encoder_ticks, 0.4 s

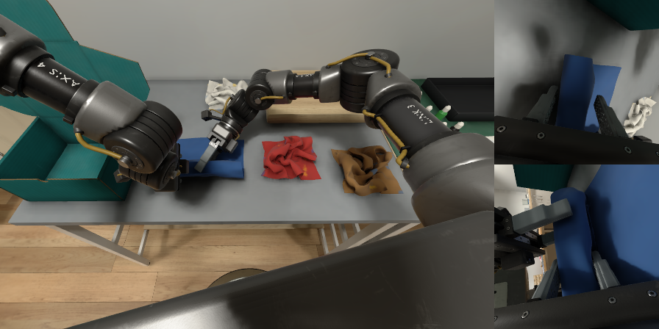R joints 83 18 -105 81 -34 53 115, 460 26 40, -57 71 -42, 48 -12 -87, 47. L joints 112 1 -124 130 -68 -31 116, 475 93 39, 54 -2 -84, 83 -19 53, 58. Torso joints 627. Base. Head -14 55. Camera 120 -17 512, 56 -14 -82, -24 -97 0
2993,2257,857,2967,1661,2654,3359,47,3324,2056,633,3533,1273,1700,3363,58,627,0,0,2048,1889,2674

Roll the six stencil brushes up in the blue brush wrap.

2993,2257,857,2967,1661,2654,3359,45,3325,2057,634,3532,1273,1701,3361,54,627,0,0,2048,1889,2674
